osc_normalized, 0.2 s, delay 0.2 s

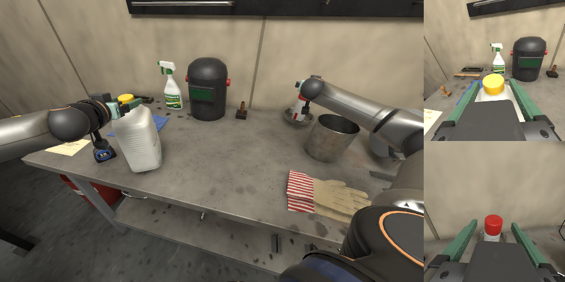R 486 -741 1132, 49 -83 -27, -86 -51 0, 79. L 660 -41 1158, 83 -49 -26, -51 -86 0, 68. Camera 114 -42 1390, 66 -38 -64, -50 -87 0

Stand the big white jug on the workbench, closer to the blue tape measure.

[0.000, 0.000, 0.000, 0.000, 0.000, 0.000, -0.97, -0.058, 0.039, 0.045, 0.000, 0.000, 0.000, -0.71]
